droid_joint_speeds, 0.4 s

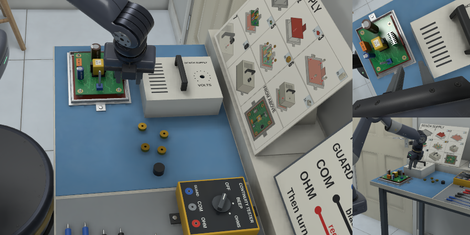R joints 13 39 74 18 74 62, 541 -40 93, -4 31 -95, 99 16 1, 36. Torso joints 460. Base. Camera 654 -847 886, 1 67 -74, 98 12 13

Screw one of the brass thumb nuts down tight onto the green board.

[-0.08, 0.39, -0.75, -0.56, 0.34, -1.55, 0.71, 0.000, 0.000, 0.000, 0.000]
